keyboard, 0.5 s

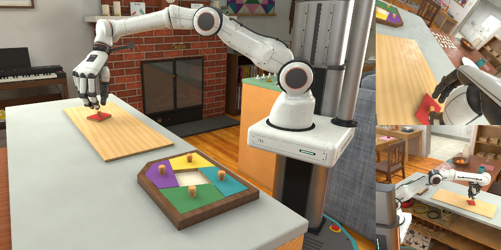R -345 295 1095, 0 100 0, -36 1 -93, 31, tips 21 40 177, 34 92 178, 9 92 178, -14 57 94, -30 56 84. Camera 369, 0 34 94, 100 1 0

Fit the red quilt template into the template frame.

> a3 f30 w1 x19 thumb 0 10 0 index 0 -8 0 middle 0 -11 0
